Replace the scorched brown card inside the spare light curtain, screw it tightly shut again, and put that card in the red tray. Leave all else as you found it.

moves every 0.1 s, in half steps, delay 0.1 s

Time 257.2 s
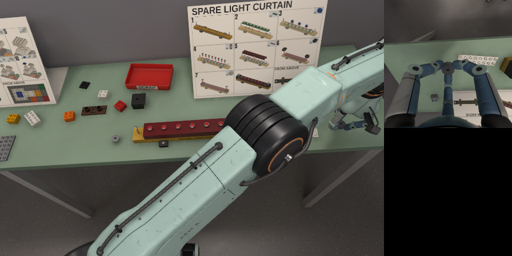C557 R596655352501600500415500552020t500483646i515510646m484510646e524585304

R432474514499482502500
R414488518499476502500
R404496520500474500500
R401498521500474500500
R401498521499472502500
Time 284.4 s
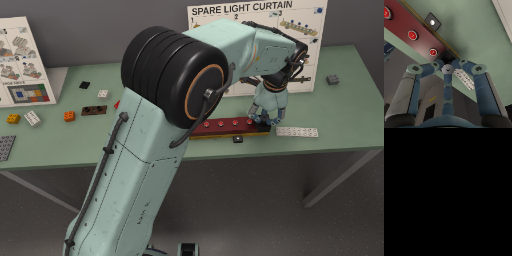C557 R545661363500600500598500518020t500482646i516508646m484509647e493555308

R500500500501610498500
R500498500501610498500
R500498500500608500500
R503500499500610500500
R501500498500608500500
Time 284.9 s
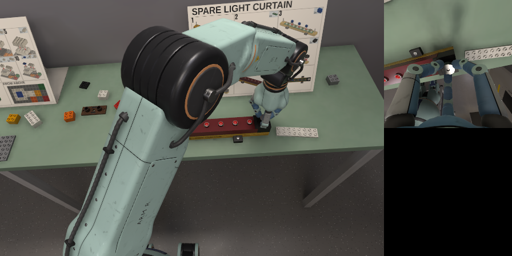C557 R545661363500600500565500424020t500482646i515508646m484509647e493555308

R501500498500608500500
R500500500500610500500
R500500500500608500500
R500500500500600500500
R500500500498562499500i478492487m520484486
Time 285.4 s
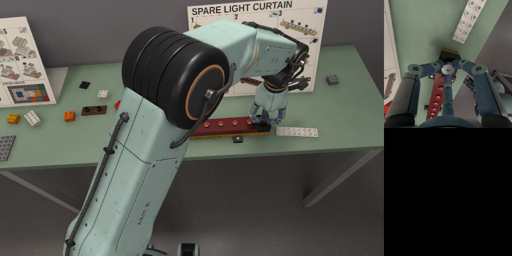C557 R545661363500600501468500405020t500482646i515508646m484509647e493555308

R498498499498522499500
Rt500514493i481494490m518486489
Rt500512494i485495492m515489491
Rt500510496i488494494m513493494
R500500500500498500500t500503499i496497498m505498498
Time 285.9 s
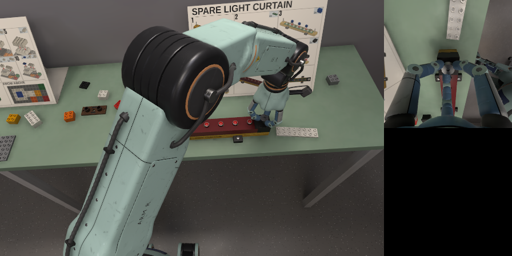C557 R545661363500600500451500413020t500482646i514511646m483506647e493555308

R500500500500494500500t500499500i501499500m500501500
R500500500500490500500t500497500i503501500m498502500
R500500500500484500500t500495500i504502500m497503500
R500500500500464500500t500495500i505501500m497505500
R500500500500440500500t500497500
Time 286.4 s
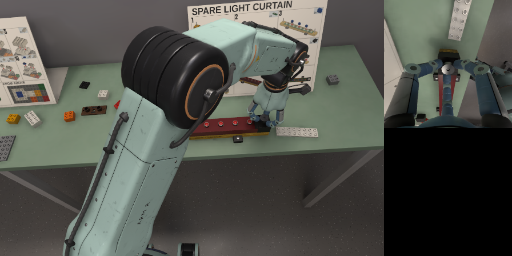C557 R545661363500600500462500408028t500478647i518512646m480509647e493555308

R500500500500418500500m499502500
R500500500500402500500
R500500500500392500500m501500500
R500500500500390500500
R500500500500390500500
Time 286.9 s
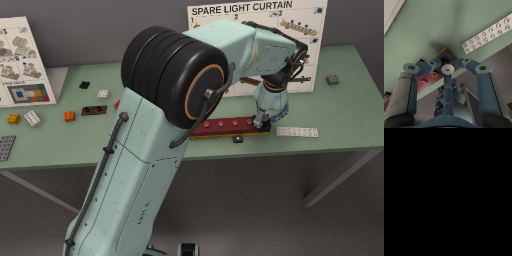C557 R545661363500600500545500411033t500476647i521512647m479512647e493555308

R500498500500388500500
R500498500499390502500
R500500500499392502500
R500502500500390500500
R500500500500390500500
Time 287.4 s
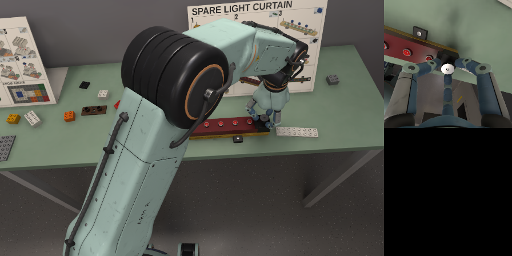C557 R545661363500600500600500495032t500476647i521512647m479512647e493555308

R498500499500392500500
R500500500500392500500
R500500500500390500500
R500500500499388502500
R500500500499390502500
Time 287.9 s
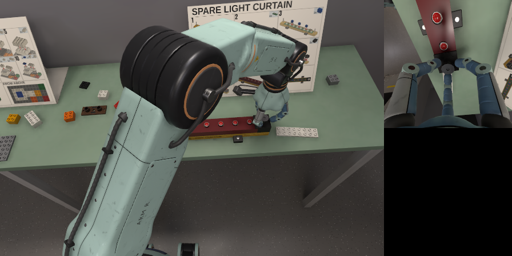C557 R545661363500600500554500584032t500476647i521512647m479512647e492555308

R500500500500392500500
R500500500500390500500
R500500500500390500500
R500500500500390500500
R500500500500390500500
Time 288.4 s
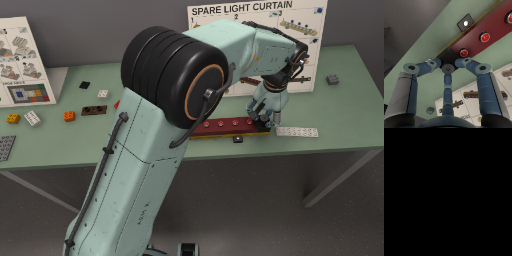C557 R545661363500600500455500589032t500476647i521512647m479512647e493555308

R500500500500390500500
R500500500500392500500
R500500500500390500500
R500500500500390500500
R500500500500392500500
